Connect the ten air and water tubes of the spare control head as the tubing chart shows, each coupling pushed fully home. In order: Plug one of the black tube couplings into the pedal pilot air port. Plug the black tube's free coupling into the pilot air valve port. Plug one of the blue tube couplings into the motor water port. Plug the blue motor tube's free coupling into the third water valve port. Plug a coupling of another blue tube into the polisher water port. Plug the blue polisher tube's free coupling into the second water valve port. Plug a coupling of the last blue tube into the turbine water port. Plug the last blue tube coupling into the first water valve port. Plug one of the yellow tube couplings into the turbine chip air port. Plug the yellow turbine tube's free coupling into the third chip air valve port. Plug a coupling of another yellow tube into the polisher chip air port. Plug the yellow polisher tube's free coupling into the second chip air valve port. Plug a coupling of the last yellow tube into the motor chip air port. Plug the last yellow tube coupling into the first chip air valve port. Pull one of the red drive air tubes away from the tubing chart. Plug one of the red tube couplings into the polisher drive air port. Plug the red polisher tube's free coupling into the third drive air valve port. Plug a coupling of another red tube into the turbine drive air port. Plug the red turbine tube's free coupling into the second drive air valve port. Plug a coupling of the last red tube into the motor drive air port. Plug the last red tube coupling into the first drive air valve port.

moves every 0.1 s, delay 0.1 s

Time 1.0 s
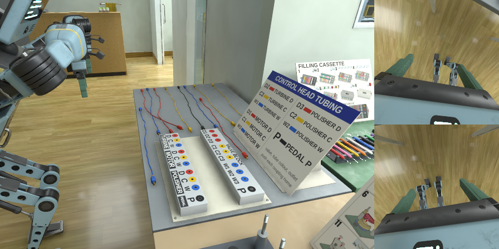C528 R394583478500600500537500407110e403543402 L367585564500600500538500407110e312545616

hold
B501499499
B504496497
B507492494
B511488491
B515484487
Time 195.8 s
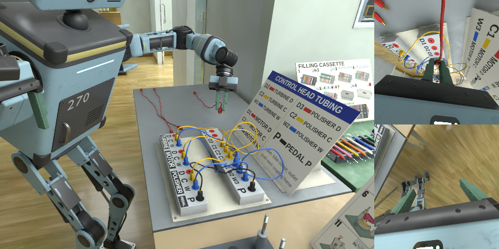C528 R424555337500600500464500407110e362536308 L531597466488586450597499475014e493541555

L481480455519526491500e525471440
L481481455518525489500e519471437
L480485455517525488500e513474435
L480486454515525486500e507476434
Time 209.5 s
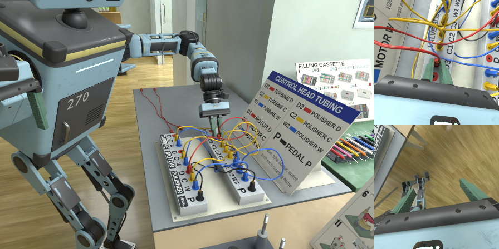C528 R424555337500600500464500407110e362536308 L529617448514581443403499475014e498548548

Le501497498
L500498499499500500500
hold
hold
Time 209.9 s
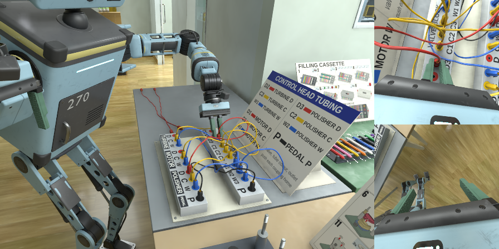C528 R424555337500600500464500407110e362536308 L529617448514581443403499475014e498547547

L500500500500500500500
hold
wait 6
L500500500500500500510
L500500500500500500509
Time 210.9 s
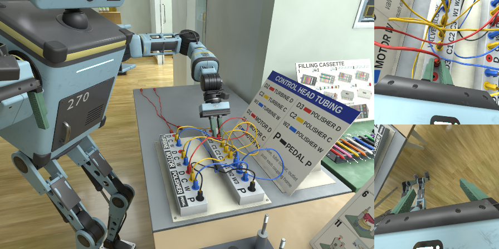C528 R424555337500600500464500407110e362536308 L529617448514581444403499475015e498547547

hold
hold
L500498501
L498489507499500500500
L497480512500498500500
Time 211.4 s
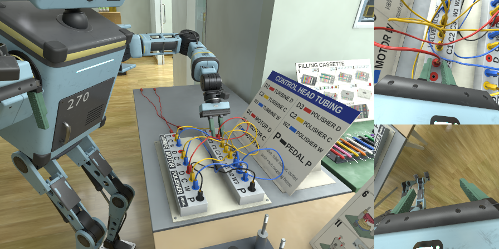C528 R424555337500600500464500407110e362536308 L529617448514581444403499475023e498547547

L496479513504491501500
L497480511508484503500
L499483509511477505500
L500485507513473506500e509482484
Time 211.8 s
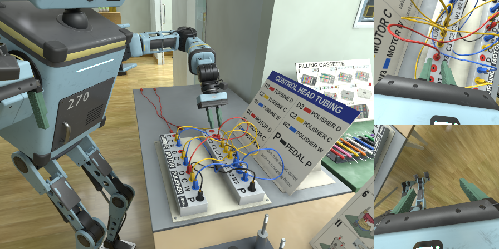C528 R424555337500600500464500407110e362536308 L527609453519584450407499463023e496543551

L499486506513471508500e512481476
L499486506512470510500e512480473
L499486505511469512500
L499487505510470513500
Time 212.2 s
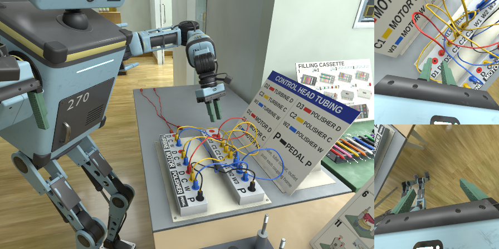C528 R424555337500600500464500407110e362536308 L527603456524594475430499429023e500535543

L499488505508470514500
L500488504507471514500
L500487504505470515500e504491484
L499488504503470515500
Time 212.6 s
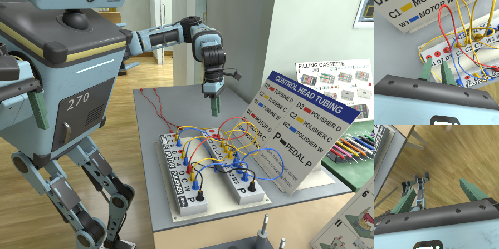C528 R424555337500600500464500407110e362536308 L527597458510599495468499405023e503531534

L499489505502471515500
L499489505500471516500
L500489506498471515500
L500489507496470515500e496501511
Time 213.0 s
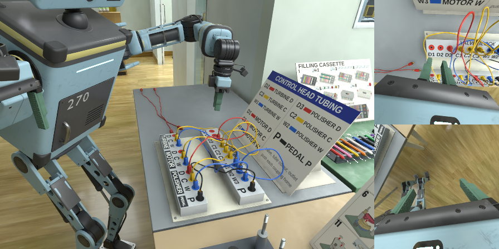C528 R424555337500600500464500407110e362536308 L526592459488599498512499401023e503529531

L499490507494471514500
L499490507493471513500
L499491508492471513500
L499490509490470512500
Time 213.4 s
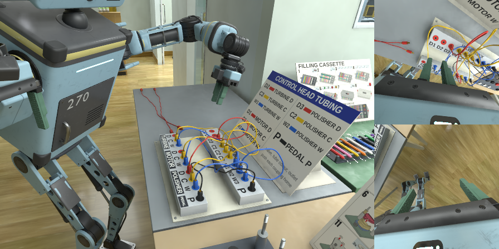C528 R424555337500600500464500407110e362536308 L526587462471594481553499415023e501531538

L498491510488470511500
L498492511488471509500
L498493513487471508500e473509541
L498494513486471506500e469509540
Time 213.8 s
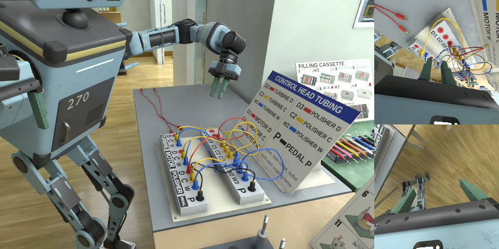C528 R424555337500600500464500407110e362536308 L526583467471584454585500447023e494536553

L499495514486472504500
L498496513487475503500
L498496512489480502500
L499497509492485501500
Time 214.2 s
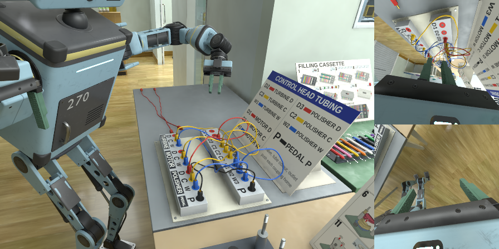C528 R424555337500600500464500407110e362536308 L525581473490570429599500485023e480540569

L500498505496492500500
hold
hold
hold
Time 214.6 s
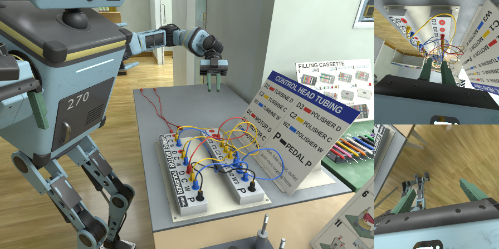C528 R424555337500600500464500407110e362536308 L525580475499564424600500499023e474543574

B500499502
B500495508
B499489517
B499484525
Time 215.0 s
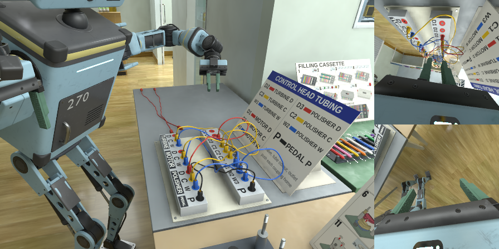C528 R425555337500600500465500406110e363536307 L524580476500564423600500500023e472543574

B499479533
B499474540
B499470546
B499468550
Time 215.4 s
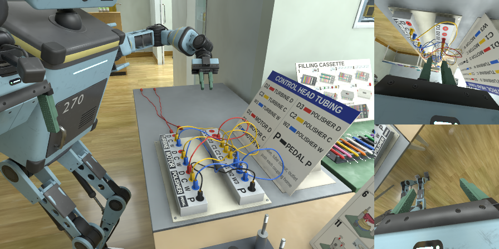C528 R434555332500600500475500403110e373536297 L517580481508564424599500511023e457543574

B499466554
B499464557
B500463558
B500463558
